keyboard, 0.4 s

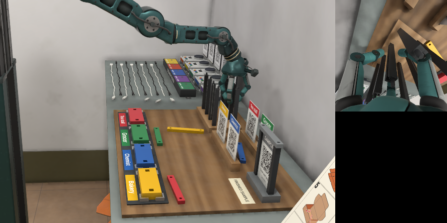R 265 516 1494, 0 100 0, -98 0 -17, 38, tips 0 -27 152, 24 14 152, -23 13 152. Base. Camera 633, 2 36 93, 100 -5 0

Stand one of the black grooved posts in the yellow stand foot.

> f20
